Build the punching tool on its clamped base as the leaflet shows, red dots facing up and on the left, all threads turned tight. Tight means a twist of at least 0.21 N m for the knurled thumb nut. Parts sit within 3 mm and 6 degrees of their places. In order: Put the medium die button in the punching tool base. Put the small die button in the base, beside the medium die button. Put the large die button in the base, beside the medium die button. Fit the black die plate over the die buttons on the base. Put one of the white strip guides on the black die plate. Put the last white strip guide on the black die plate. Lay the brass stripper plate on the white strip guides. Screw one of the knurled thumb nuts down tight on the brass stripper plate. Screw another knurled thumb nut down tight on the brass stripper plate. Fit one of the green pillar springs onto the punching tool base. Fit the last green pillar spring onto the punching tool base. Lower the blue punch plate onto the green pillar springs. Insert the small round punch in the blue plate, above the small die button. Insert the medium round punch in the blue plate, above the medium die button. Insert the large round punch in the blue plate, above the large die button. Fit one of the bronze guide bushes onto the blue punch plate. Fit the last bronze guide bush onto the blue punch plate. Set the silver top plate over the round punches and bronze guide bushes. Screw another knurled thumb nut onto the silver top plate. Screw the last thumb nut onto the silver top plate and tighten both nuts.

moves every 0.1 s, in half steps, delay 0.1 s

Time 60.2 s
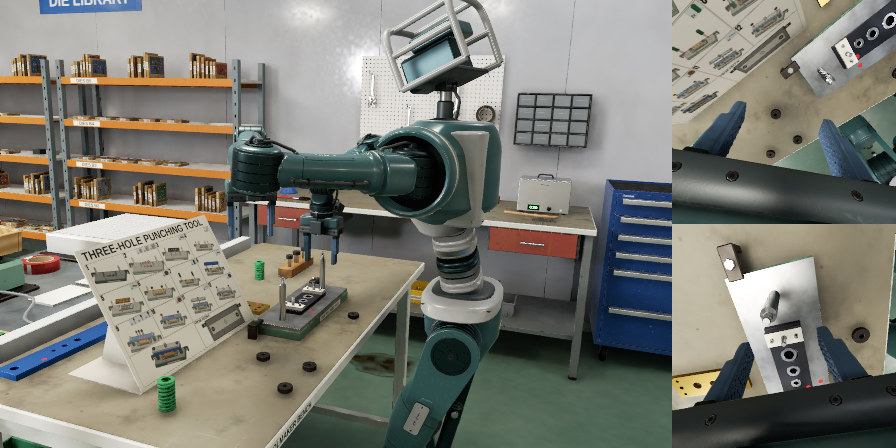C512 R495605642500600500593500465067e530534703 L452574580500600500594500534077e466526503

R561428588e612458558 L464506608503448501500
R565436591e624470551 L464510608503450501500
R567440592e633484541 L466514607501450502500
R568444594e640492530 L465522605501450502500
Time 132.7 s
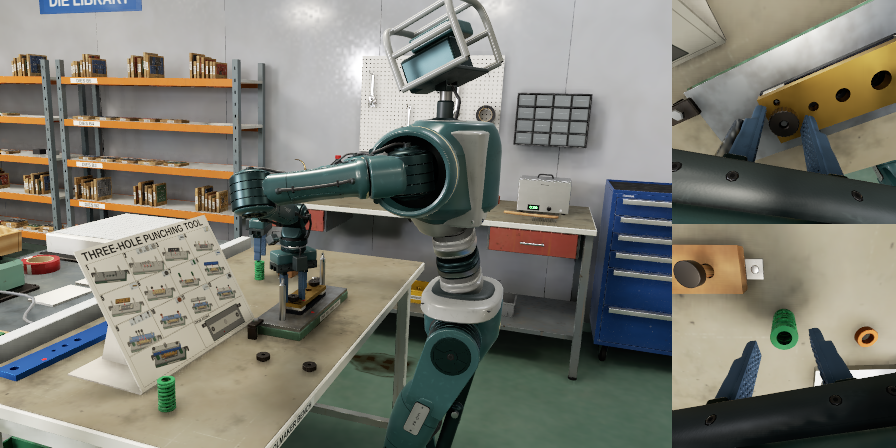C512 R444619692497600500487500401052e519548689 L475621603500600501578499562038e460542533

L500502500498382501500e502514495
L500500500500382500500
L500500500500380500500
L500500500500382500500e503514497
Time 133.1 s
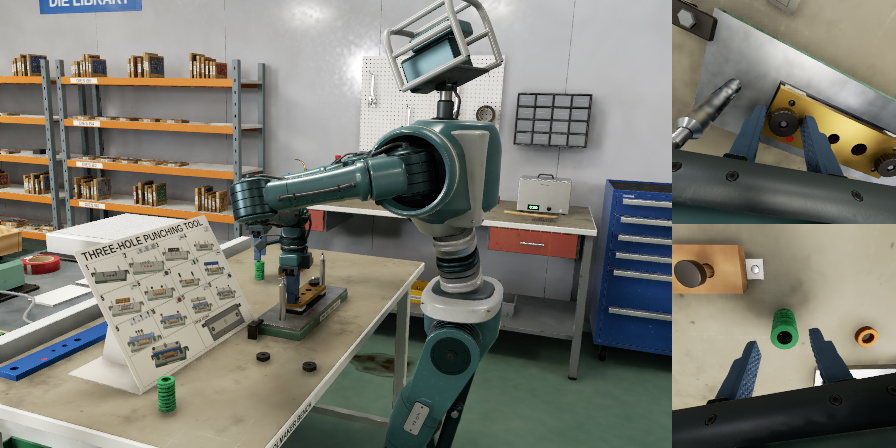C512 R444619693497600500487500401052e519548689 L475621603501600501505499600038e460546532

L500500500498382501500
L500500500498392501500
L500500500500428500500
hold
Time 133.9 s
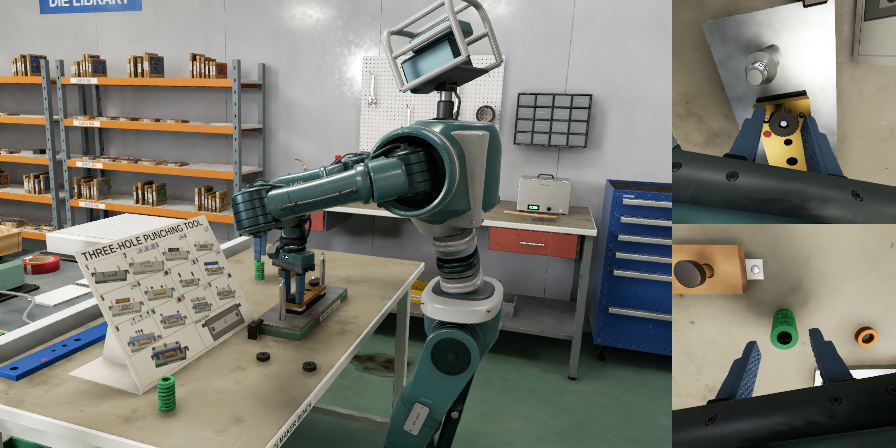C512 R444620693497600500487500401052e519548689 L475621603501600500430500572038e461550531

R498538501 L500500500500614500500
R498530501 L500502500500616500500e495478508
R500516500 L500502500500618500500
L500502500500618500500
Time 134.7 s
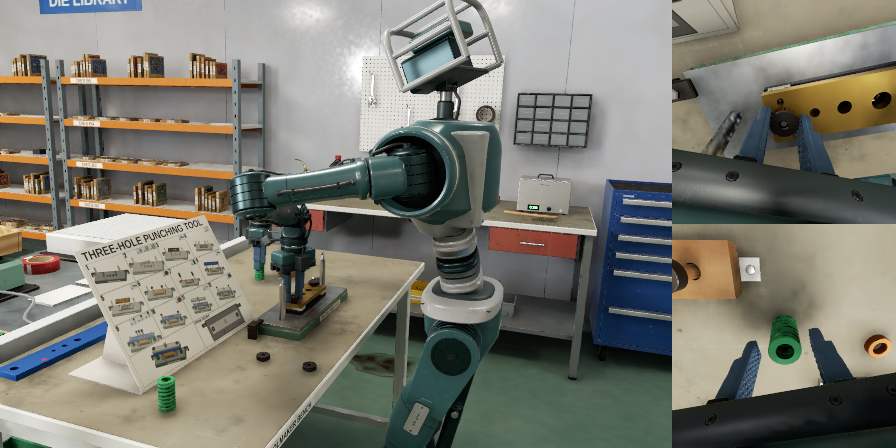C512 R444627693497600500487500401052e517552685 L475621603500600500579500562028e460543533

L500502500499618498500
L500502500501618497500
L500502500502618499500
L500502500502618499500
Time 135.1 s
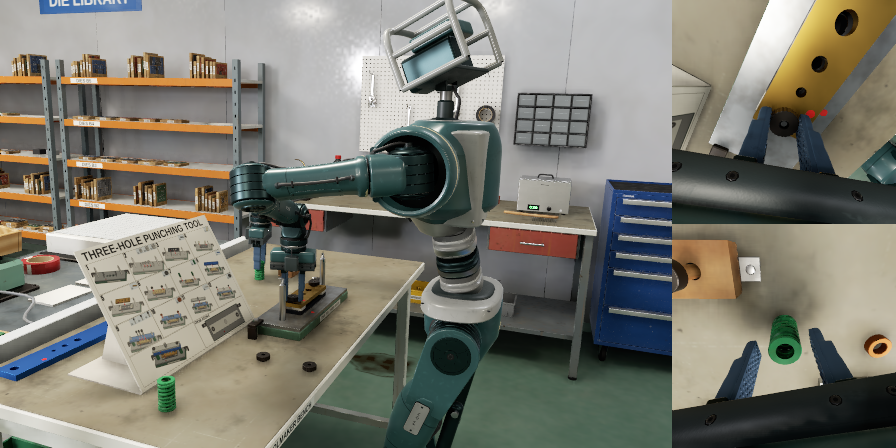C512 R444627693497600500487500401052e517552685 L476621603500600500598500482027e459540535

L500502500500618500500e498482505
L500502500500618500500
L500502500500616500500
L500502500499616498500
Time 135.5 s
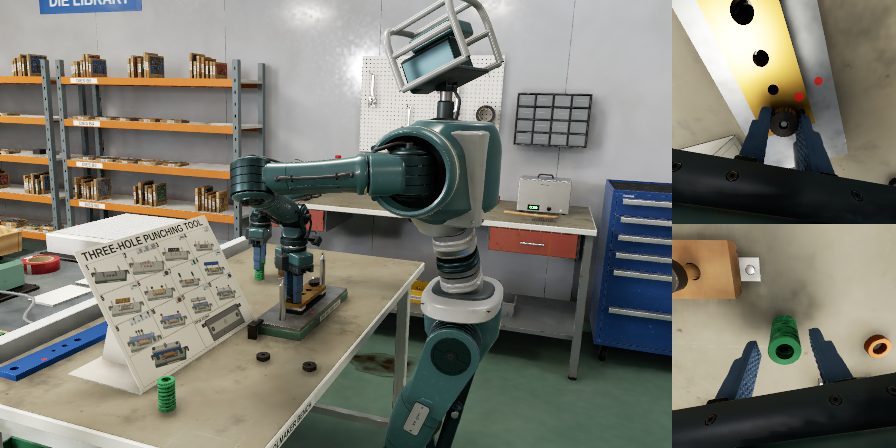C512 R444627693497600500487500401052e517552685 L476621603500600500552500414027e459536536

L500502500499620498500
L500502500500622500500e499484509
L500502500502622499500
L500500500499614498500
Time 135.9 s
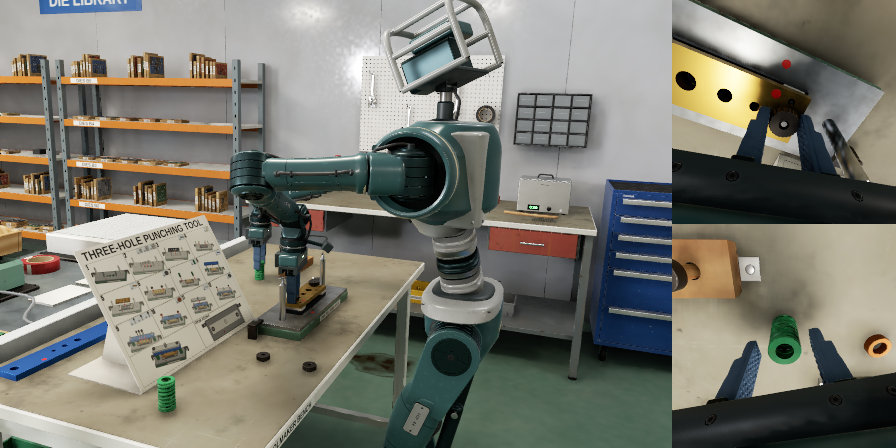C512 R444627693497600500487500401052e518552685 L476622603500600501470501405030e459534537

L500500500499572498500
L500500500500530500500
R500502500
hold
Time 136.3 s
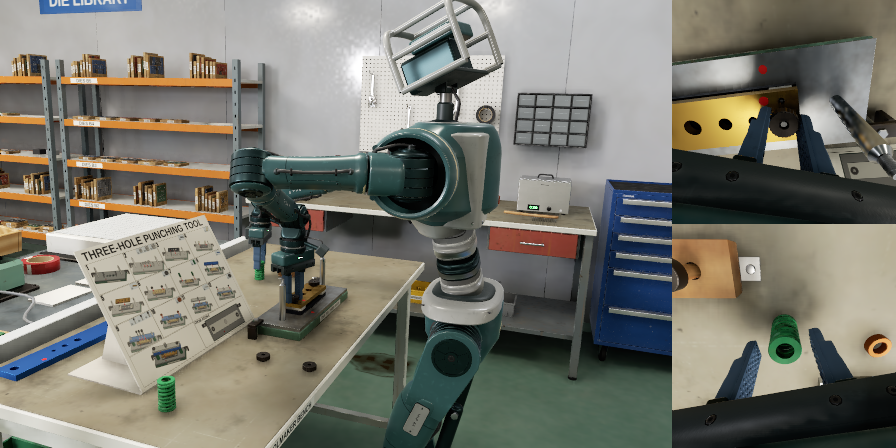C512 R444627693497600500487500401052e518552686 L476622603501600500434501425028e459533538

R500500500500500500460 L500500500500502500524
R500500500500500500460
R500500500500500500460
R500500500500500500461
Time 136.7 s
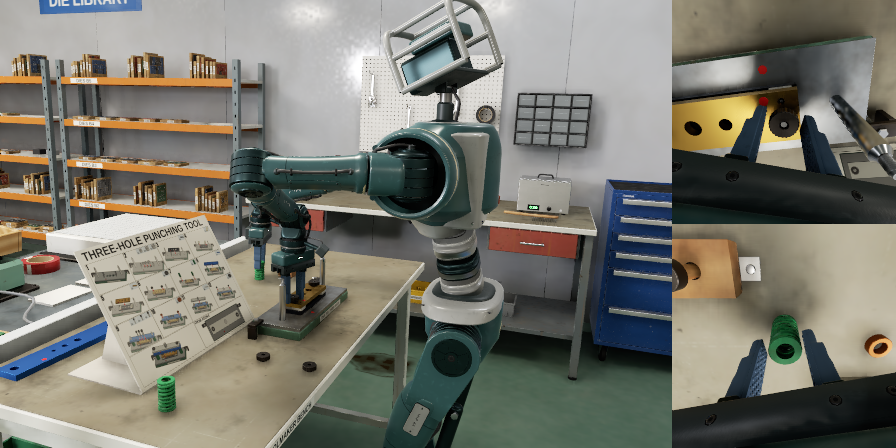C512 R444627693497600500487500401034e518552686 L476622603501600500433501425041e459533538

hold
hold
R500498500 L500496500
R501490497 L500476500
R505476496500496500500 L500450500
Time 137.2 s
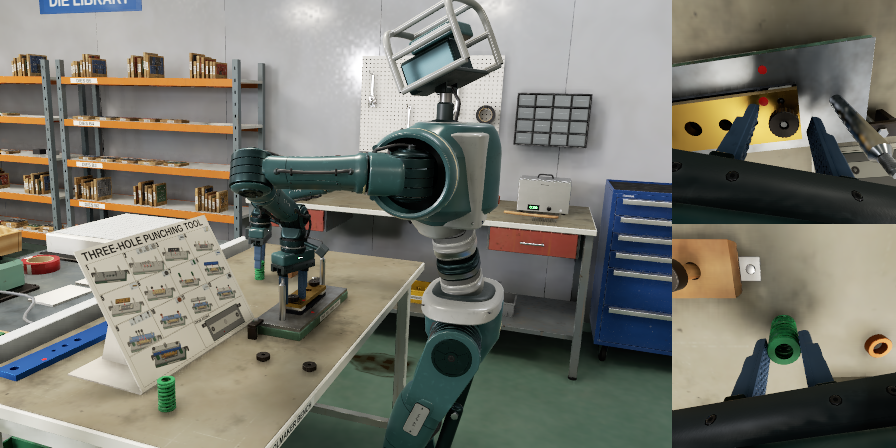C512 R444627693497600500487500401031e518552686 L476621603501600500433501426052e459533538

R516456485500488500500 L499424498
R529444474500476500500 L496410495
R545438460500464500500 L491414482500496500500
R558438450499456498500 L481430462500490500500
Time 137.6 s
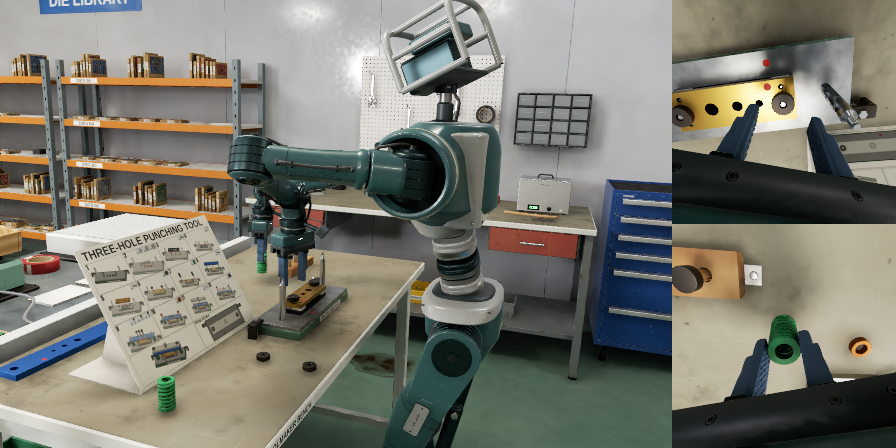C512 R447619690497600500496500400031e522548693 L475607603500600501433501426052e459525534

R566440443499452498500 L468450433500482500500
R565444441497450499500 L457468409498476501500e519478399
R566448438497448499500 L451486394498472501500e528490393
R567448440499448498500 L448496391500470500500e536502388
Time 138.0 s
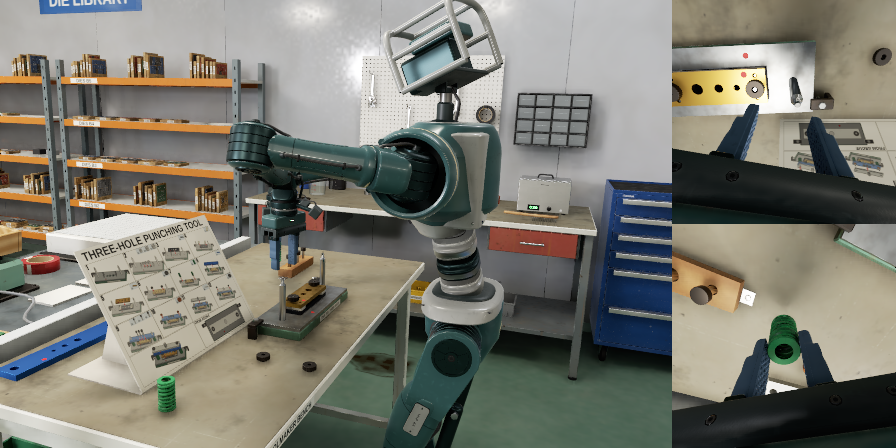C512 R460607679497600499529500404031e532542703 L469595590500600501442501418052e462518518

R569450439499448498500 L447506390499470498500e542512392
R568450438499448498500 L447512390500470500500
R570454437499446498500 L448516391498470501500
R568456438500446500500 L448520391498470501500
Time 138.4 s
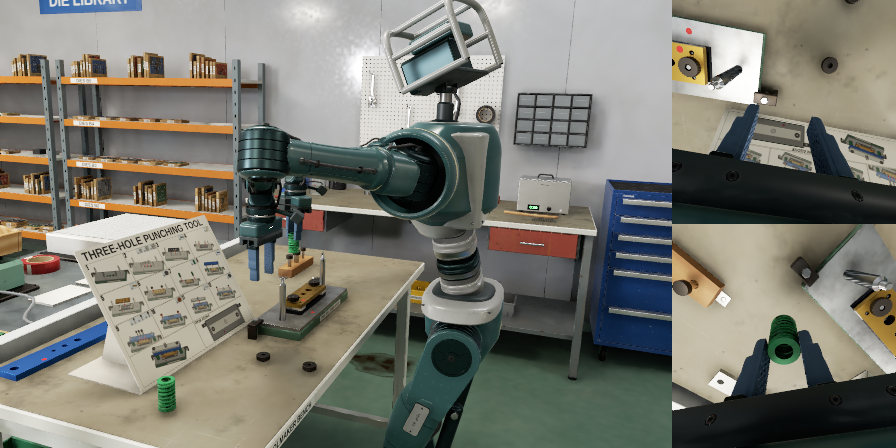C512 R474596666498600498562500421031e538537708 L458596567500600501461501408052e471520495

R567462440500448500500 L448520391498472501500
R565468441499450498500 L448522391500472500500
R555486449499456498500 L448522391500470500500
R541504461497468499500 L449522393498470501500e543514460
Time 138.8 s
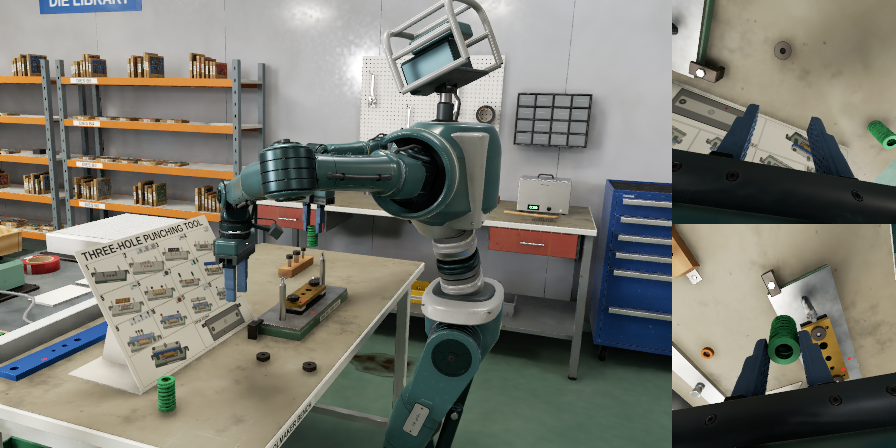C512 R489588654498600498586500450031e541534710 L447600544500600501482501402052e482526480

R524518478497480499500 L449520393498472501500e537508469
R510524492 L447520394498472501500
R503518497 L446524392500470500500
L449530393500472500500
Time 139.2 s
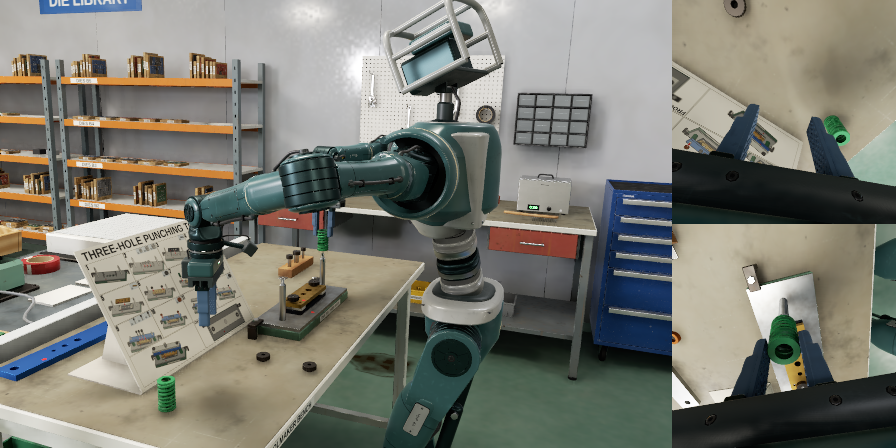C512 R495591648499600496593499464031e541536709 L436604521500600501503501400052e490528472

R500500500 L453538400498474501500
L458544411498476501500
L471548440499484503500
L483548468499492503500
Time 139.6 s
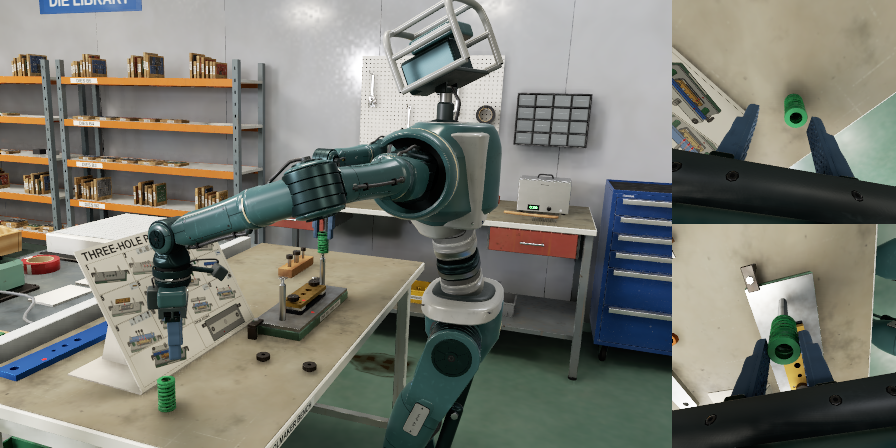C512 R495592648499600496593499464031e541536709 L426612500500600501522501403052e491531472

L494530489
L497510499
L500500500500500500500
hold
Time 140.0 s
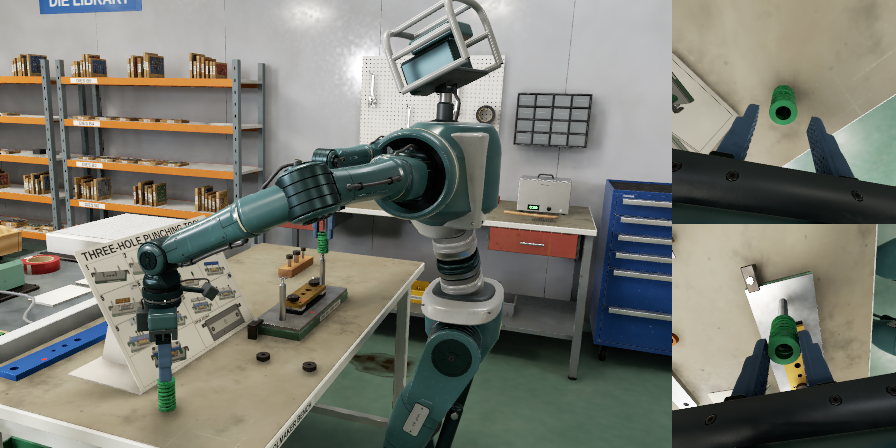C512 R495592648499600496593499464031e541536709 L424619496499600501526501403052e489532473

hold
R500514500 L501518502
R500528500 L501536502
R500536500 L501538502
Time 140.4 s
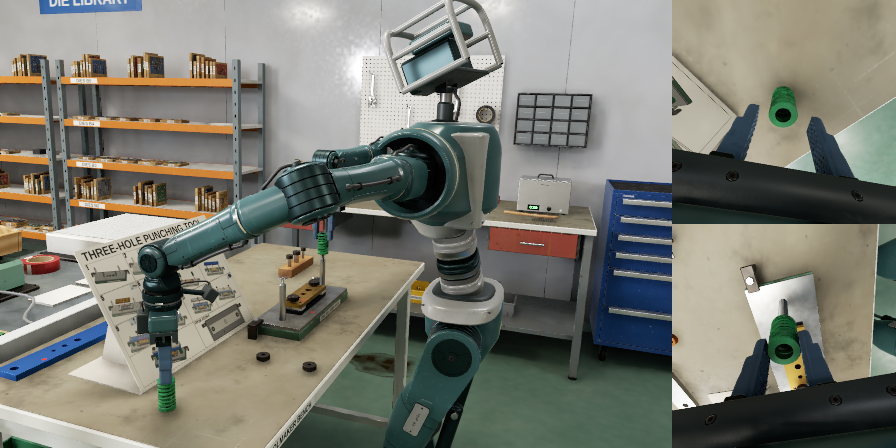C512 R495594648499600496593499464031e541537709 L424621496499600501526501403052e489532474

R498540501 L499528503
R500556500e499520496 L500516500
R500570500e498526494 L500506500
R502576499e497530493
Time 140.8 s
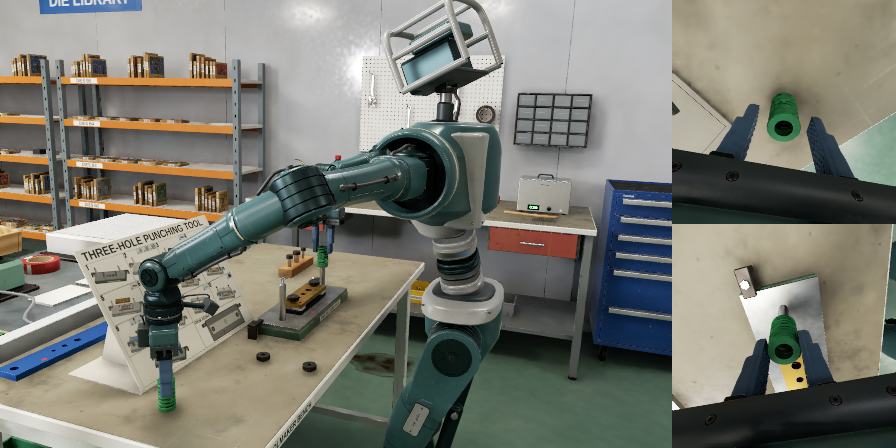C512 R494604648500600496593499464031e541541709 L424626496499600501526501403052e486534475

R502574499
R500558500
R500538500
R500518500
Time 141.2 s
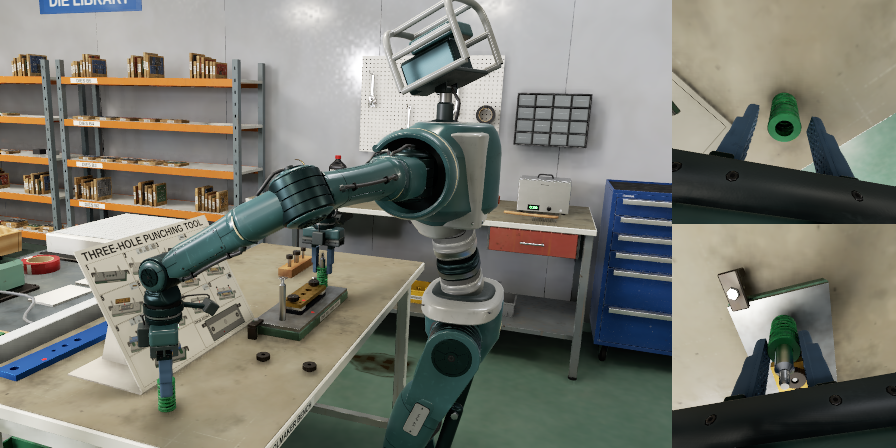C512 R494618648499600496593499464031e541547708 L424626496499600501526501403052e486534475

R500506500
hold
hold
R501502502502500499511 L500500500500500500460
L500500500500500500460
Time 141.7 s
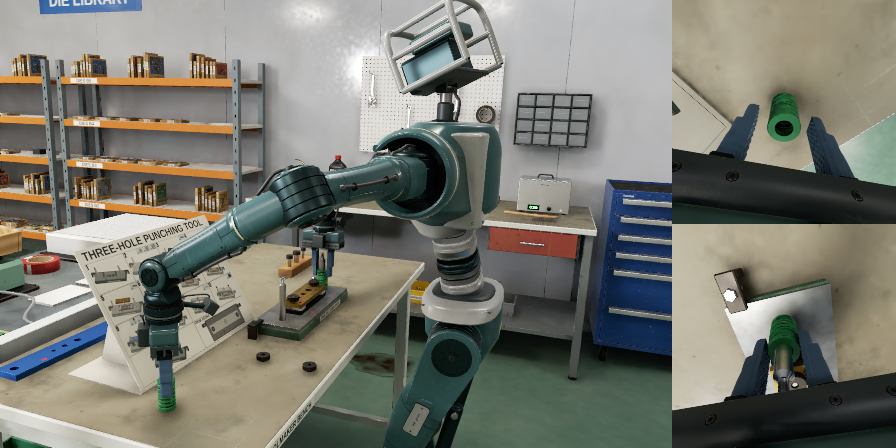C512 R495619648499600496593499464031e541548707 L424626496499600501526501403052e486534475

R500502500 L500500500500500500460
L500500500500500500462
hold
hold
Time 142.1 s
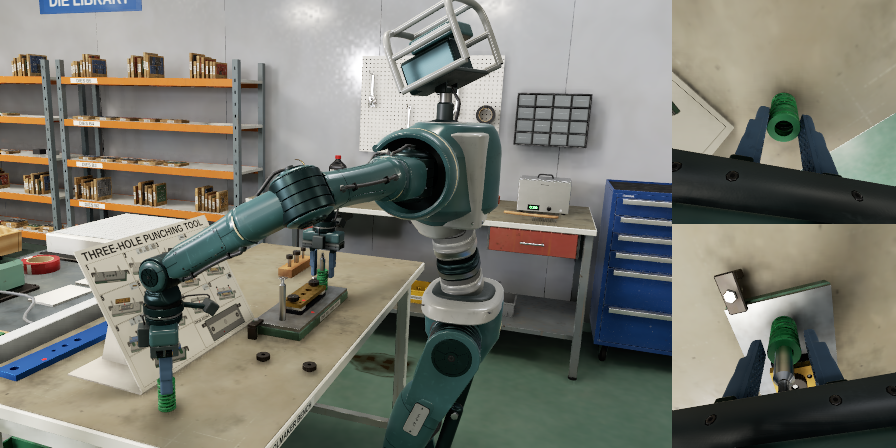C512 R495620648500600497593499464042e540549707 L424626496499600501526501403031e486534475

R500488500 L501492502
R500466500 L501480504500498500500
R502438506 L506462517500494500500
R511414513 L518446536500490500500
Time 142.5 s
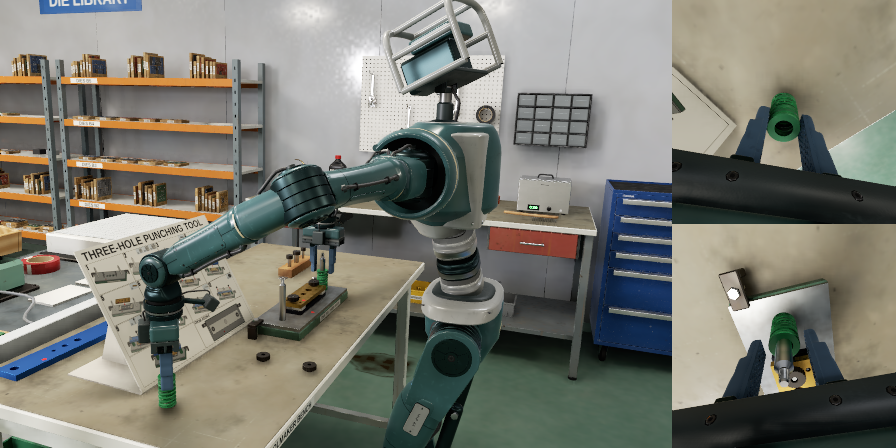C512 R495615648499600497593499464042e540547708 L424624497499600501527501404031e487533475

R525404531 L530436561500482500500
R543406550 L541436585500474500500
R555418567 L549444599500472500500
R564428578502498499500 L553450606500470500500
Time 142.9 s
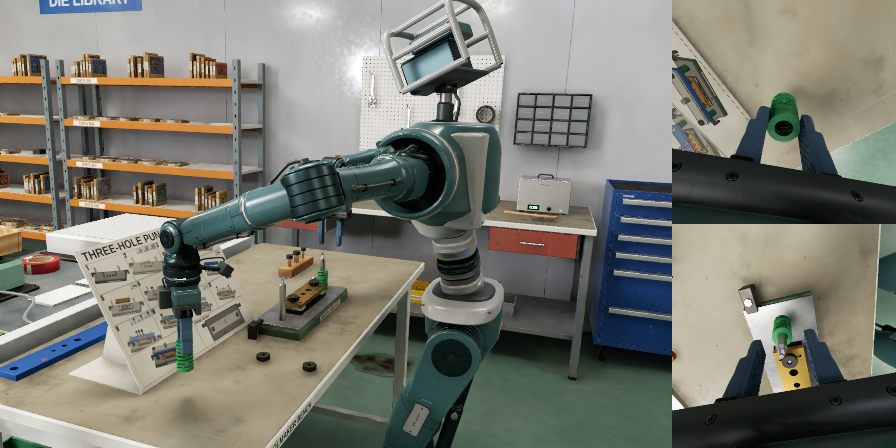C512 R501596656499600497593500464042e548538713 L431611511499600501541501409031e491531472

R571438584 L553456606500468500500
R572444588 L554458608499468498500e471484524
R571450586501500497500 L554460608501468497500e465474531
R568452583503500497500 L554460608502468499500e456476542
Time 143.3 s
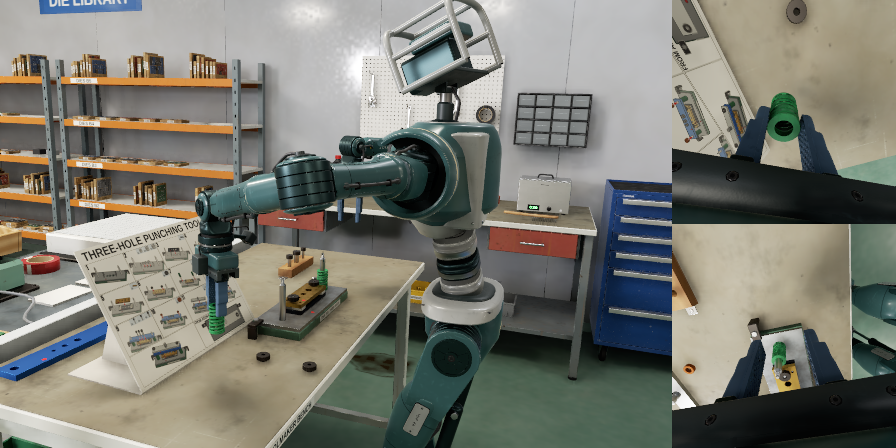C512 R515583674499600498594500465042e573532719 L443602534500600500560500420031e488529474

R559460570 L553460606500468500500e454478548
R547470555 L554462608502468499500e449478558
R529482536 L551462607502468499500e450472564
R513492517 L551462607502468499500e449466579
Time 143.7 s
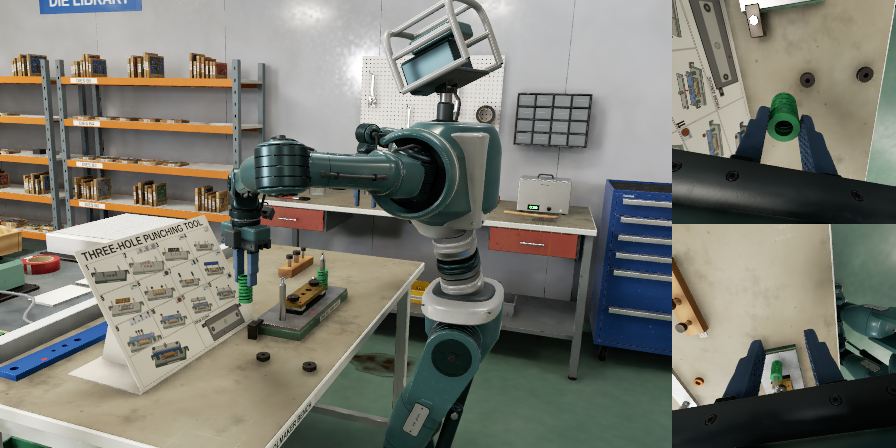C512 R527575687500600499594500465042e593530717 L454593556500600500577501436031e478524484

L551464607500468500500
L554470608500466500500
L548482597502470499500
L542500582502476499500
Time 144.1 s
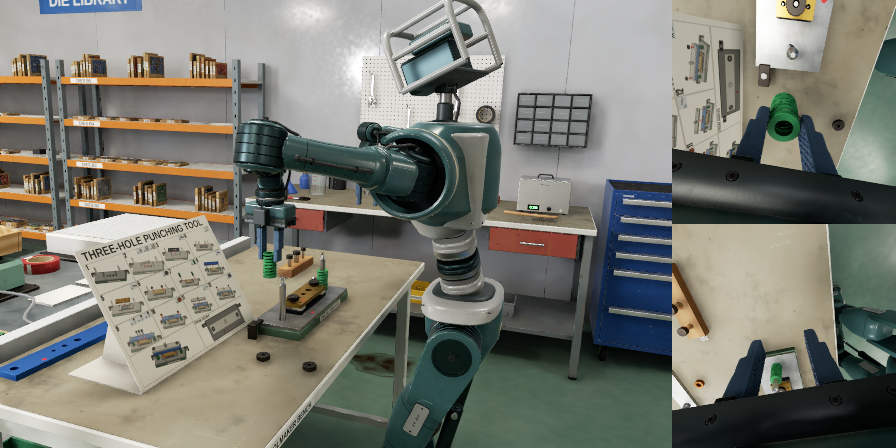C512 R527575688500600499594500465042e596530717 L465587579500600500589500455031e467517502

L527518554502484499500
L513528527
L504524509502496499500
hold
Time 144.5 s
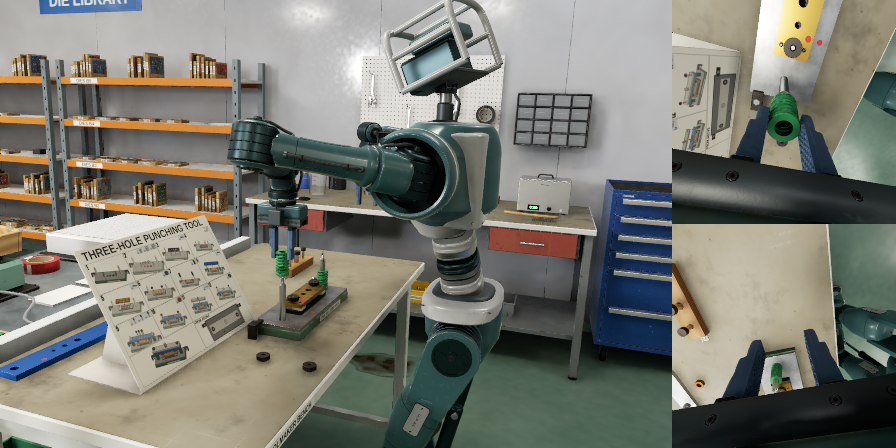C512 R527575688500600499594500465042e596530717 L470590589500600501593500464031e463517515

hold
hold
hold
L497502499501500502500
L497514499
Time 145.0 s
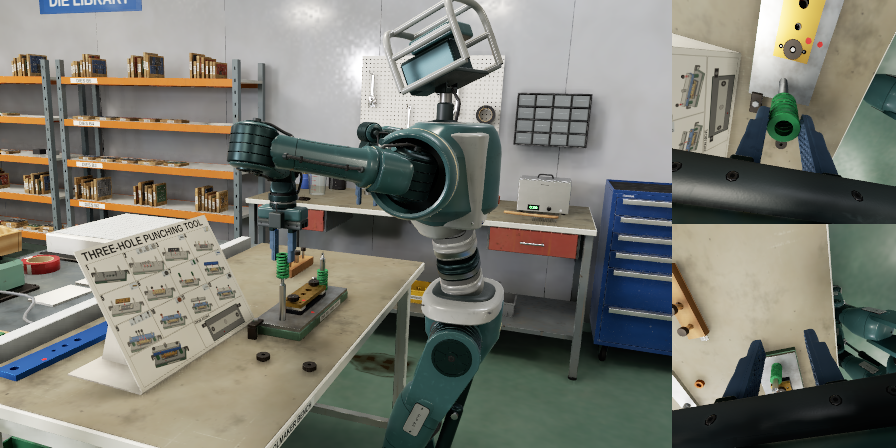C512 R527575688500600499594500465042e596530717 L470591589500600501593500464031e462518516

L500526500e498504505
L500536500
L500540500
L502556499
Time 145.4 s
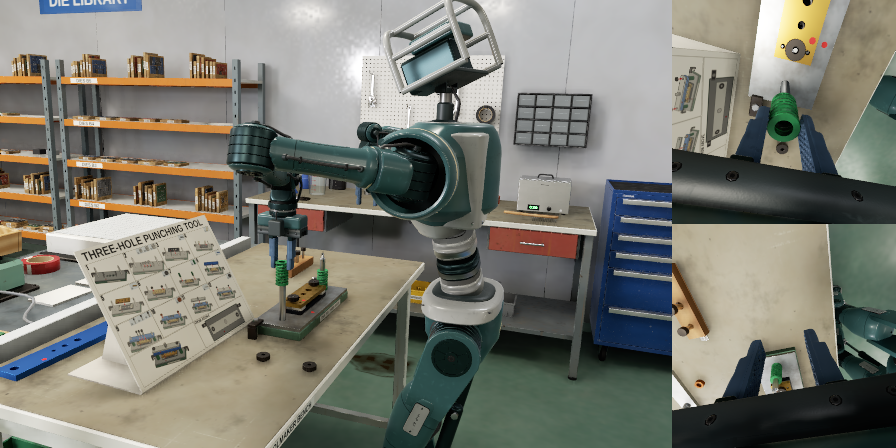C512 R527575688500600499594500465042e596530717 L470597589500600501594501465031e462519516

L502570499
L502578499
L500574500
L500558500
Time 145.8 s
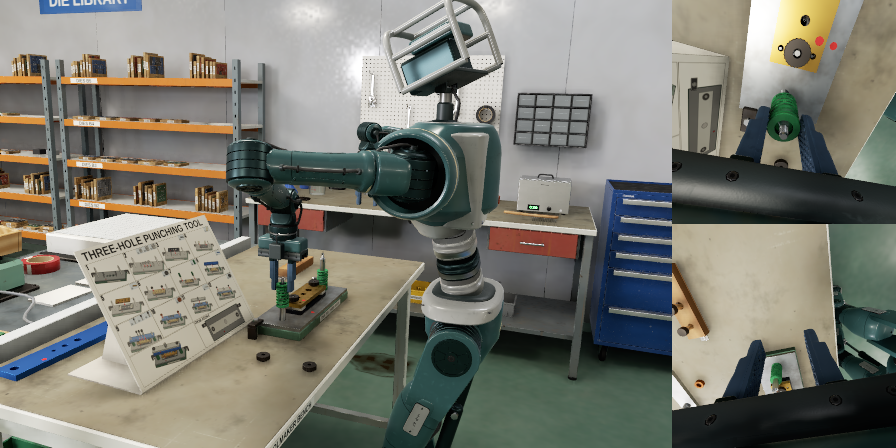C512 R527575688500600499594500465042e596530717 L470612589500600501594501465031e461527519

L500538500
L500518500
hold
hold
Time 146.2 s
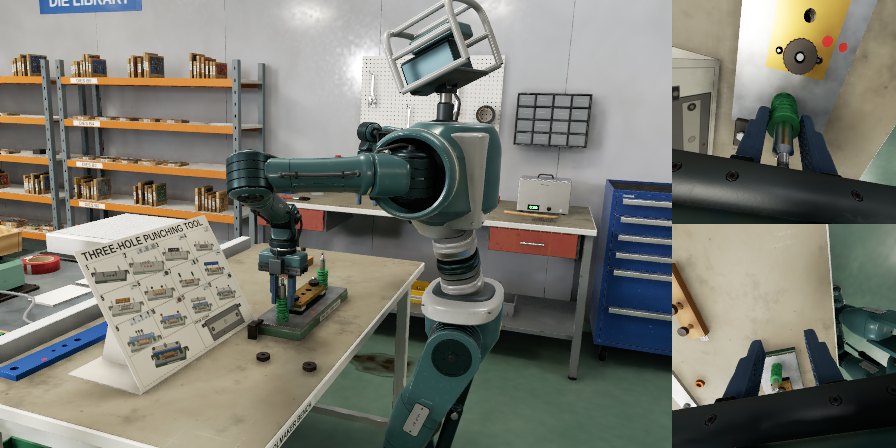C512 R527575688500600499594500465042e596530717 L470619589500600501594501465031e460532521

hold
L500502500500500500511
hold
hold
hold
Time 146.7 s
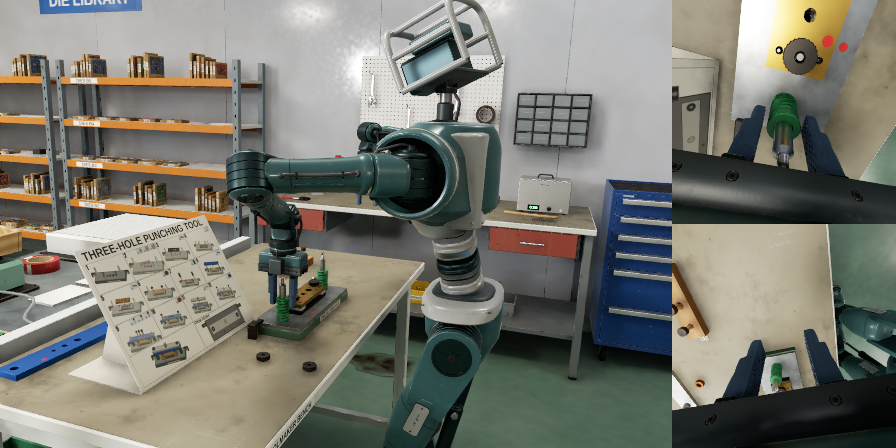C512 R527575688500600499594500465042e596530717 L470619589500600501594501465042e460532521

L500486500
Re502500499 L500464500e500474496
L498436494
L499414481
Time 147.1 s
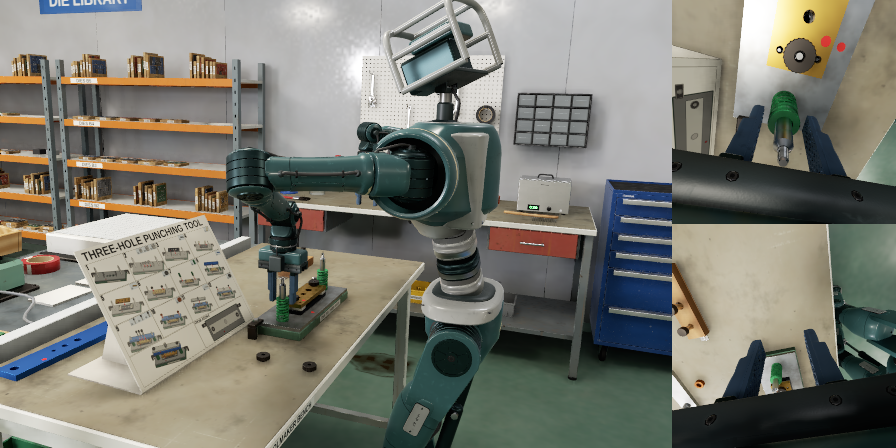C512 R527575688500600499594500465042e596530717 L470616589500600501594501465042e460530520

L496404456
L494406429
L493416409
L493430398
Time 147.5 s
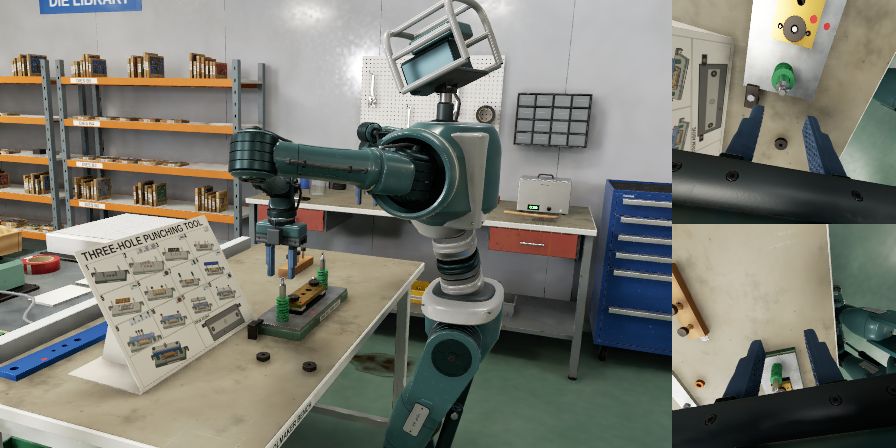C512 R527575688500600499594500465042e596530717 L469597580499600502593501465042e465521507

L492440390e574490386
L493446385e586504388
L493450385497500499500
L492454390
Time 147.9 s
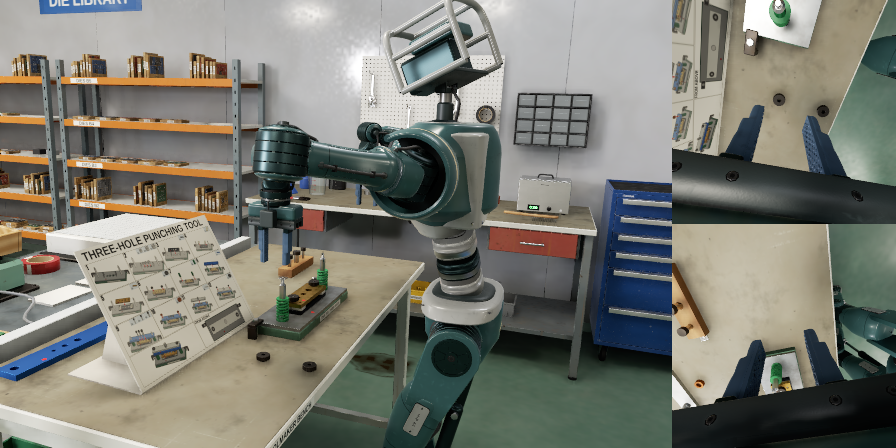C512 R527575688500600499594499465042e596530717 L468583558499600502593502464042e480519483

L493460404
L496470427
L497482454
L496492478
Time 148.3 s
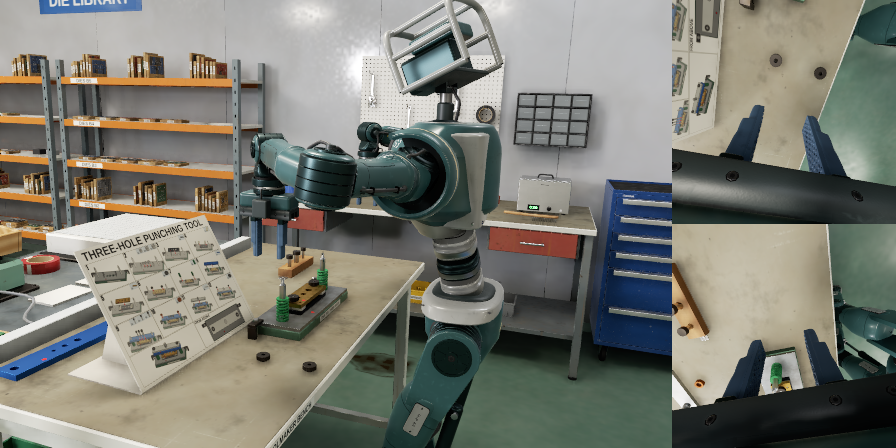C512 R527575688500600499594500465042e596530717 L467575538499600502593501464042e497526468

L498498494
hold
hold
B499501498
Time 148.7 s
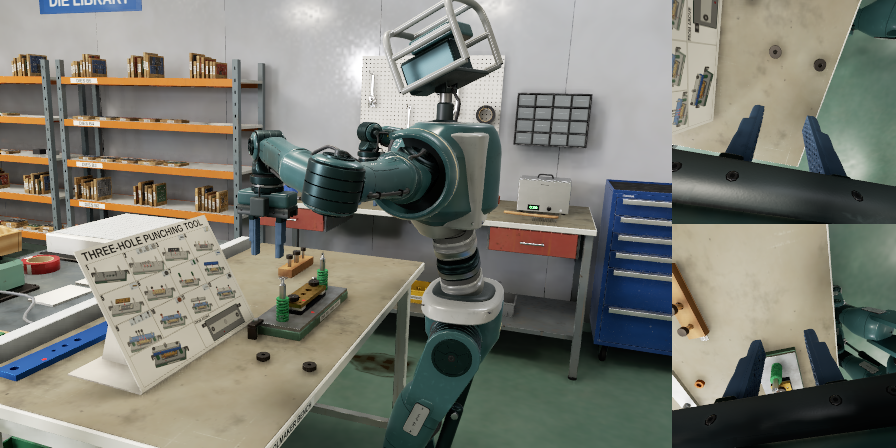C512 R527575688500600499594500465042e596530717 L466574535499600501593501464042e499527467

B498503493
B495506485
B493509477
B490512469
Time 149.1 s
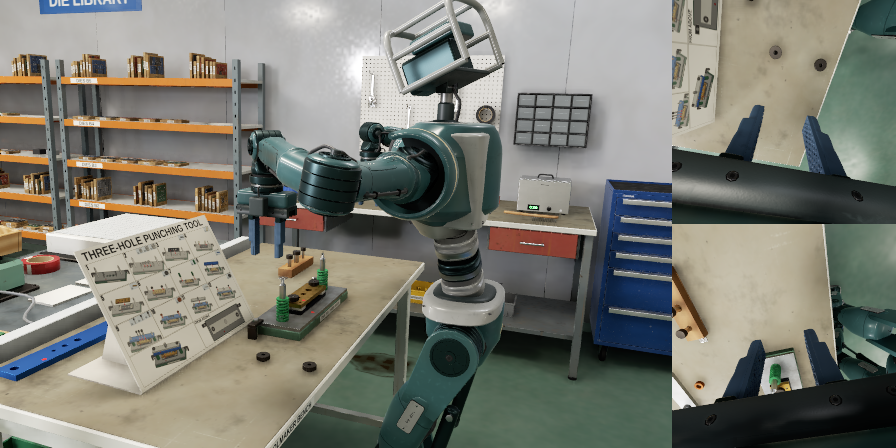C512 R530575687500600499593499463042e599530715 L466574536500600501593501462042e496527467

B488515461
B486518453
B484521447
B482524441
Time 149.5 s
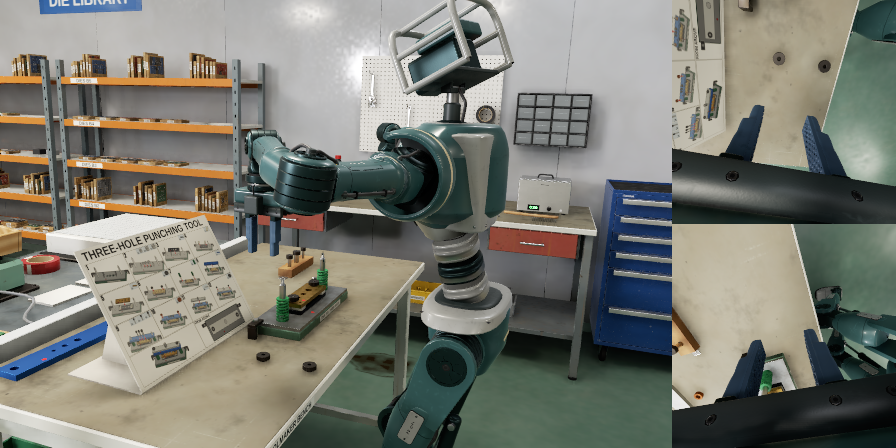C512 R544575684500600499588500453042e615530704 L464574540500600501588501453042e486527468

B481526435
B479528429
B478529425
B477531422
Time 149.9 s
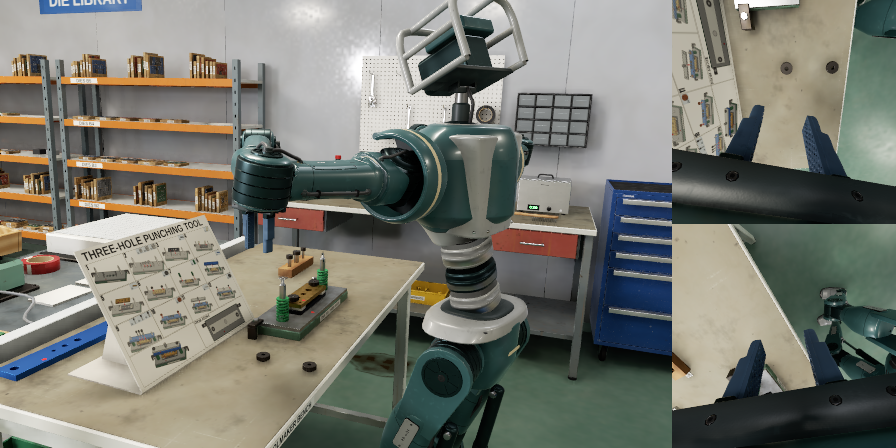C512 R566575673500600499578500438042e640530680 L460574548500600501578501437042e469527473

B477533419
B476534415
B475534415
B475535413
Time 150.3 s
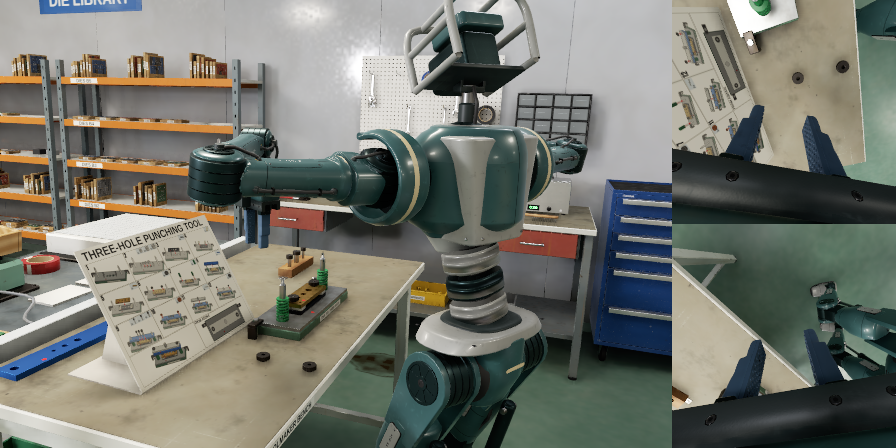C512 R590575655500600499561500421042e664530644 L458574558500600501561501421042e450527483

B475535414
B476534415
B476533416
B476532419
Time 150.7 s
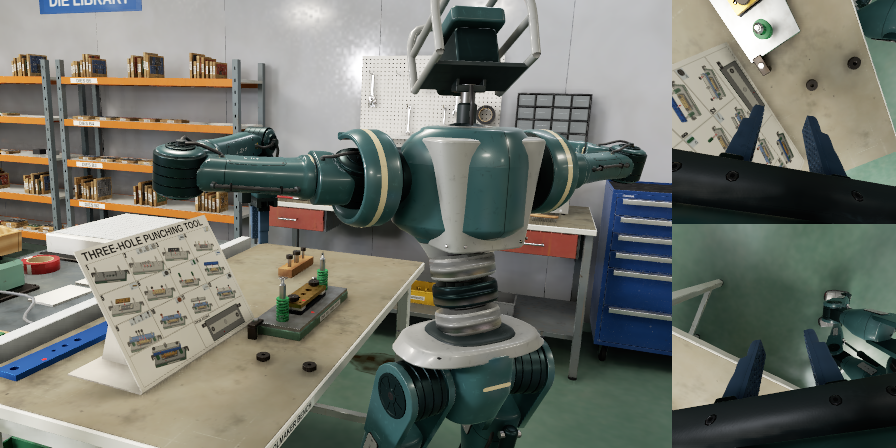C512 R611575630499600499540500408042e680530601 L459574569500600501539501408042e432527498

B477531422
B478530426
B480528430
B481526435
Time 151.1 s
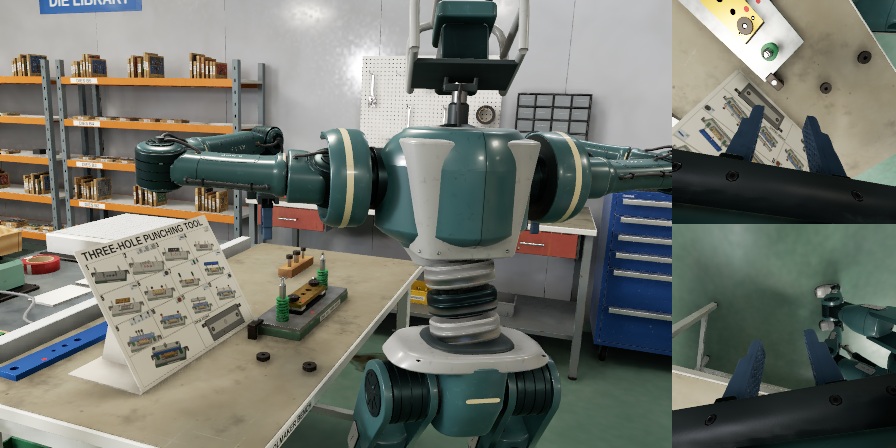C512 R625575603499600500517500402042e684530559 L462574578501600501517501401042e420527516

B483523441
B484520448
B486517455
R501500502 B488515462
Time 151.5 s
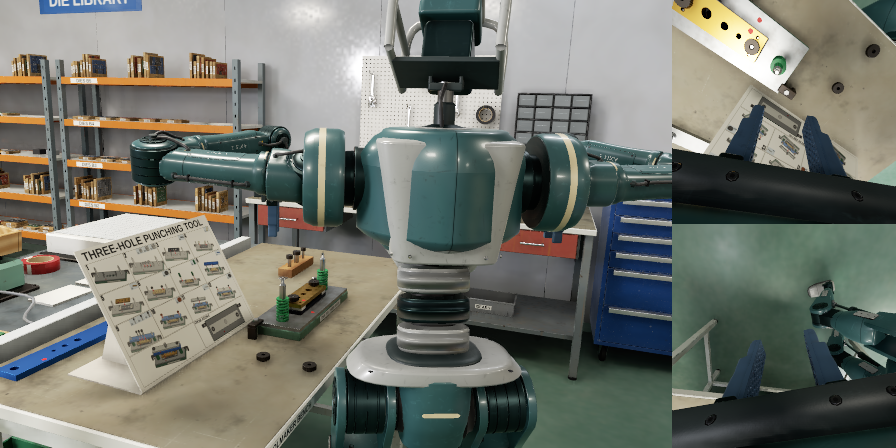C512 R630575581499600500500500400042e681530527 L466574585501600501499501400042e413527531

B491512470
B493509477
B495505485
hold
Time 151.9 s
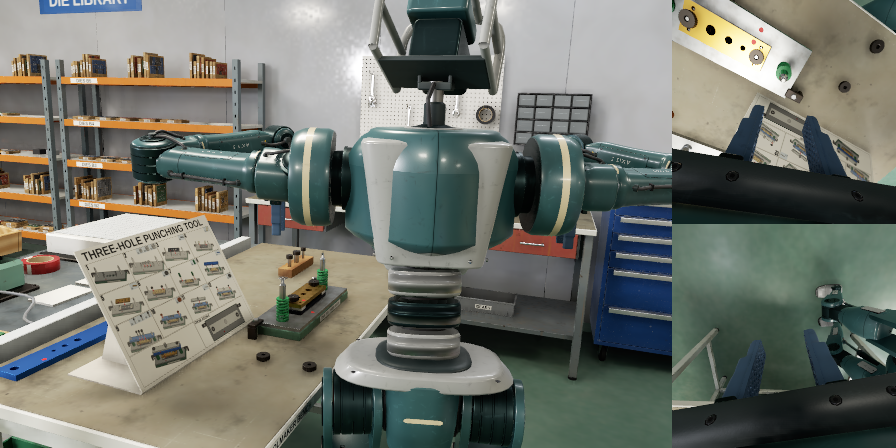C512 R631574569499600500490500400042e677530510 L468574588501600501490501401042e411527540

hold
hold
hold
hold
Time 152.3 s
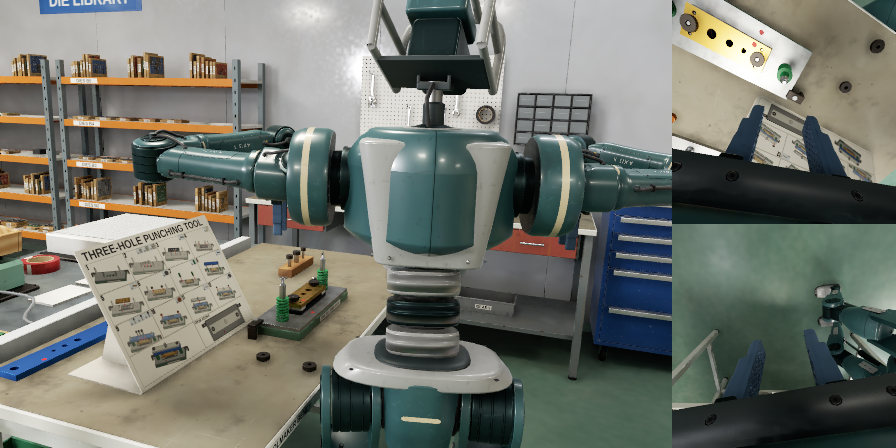C512 R632575567499600500489500401042e677530508 L469574588501600501489501401042e411527541

L488486496500496500536
L471474492500490500500
L440474484500482500500
L414482477500474500500
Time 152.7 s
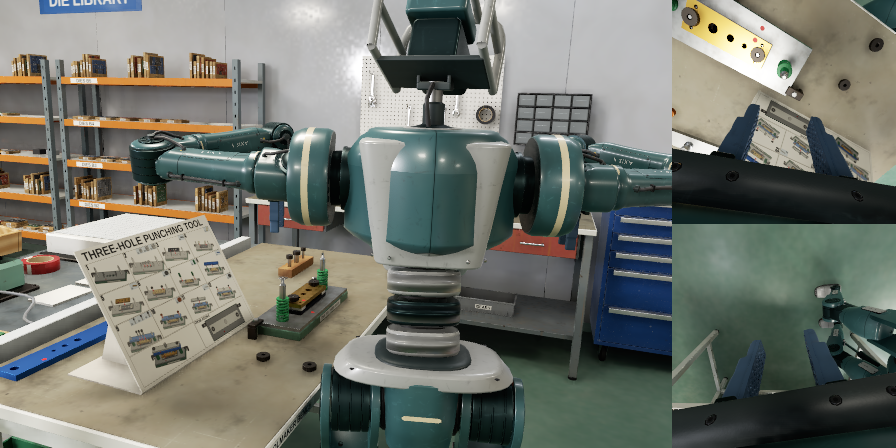C512 R632575567499600500489500401042e677530508 L466571588501600501492501400055e410528538

L395490472500468500500
L385494469500464500500
L380496466498462501500
L380496466498462501500e506516421
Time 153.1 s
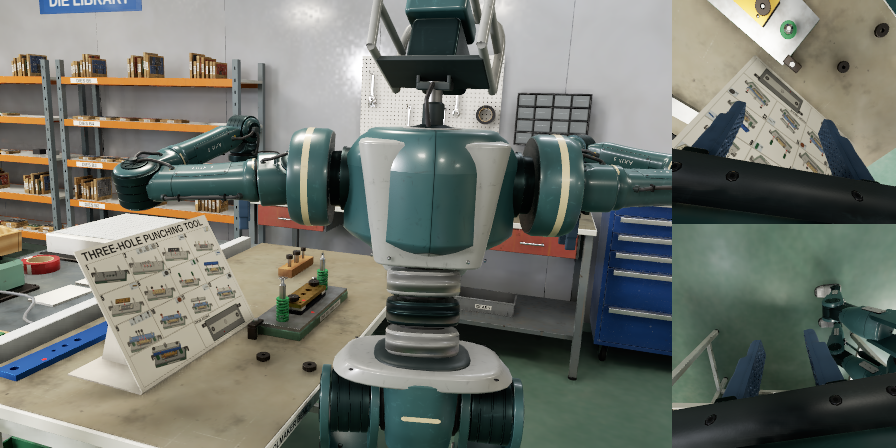C512 R632575567499600500489500401042e677530508 L446568582501600501513501401078e408539521

L380496466499462503500e507488422
L378496467499462503500e508470426
L378494467501462502500e510458436
L378496467501462502500e509446445
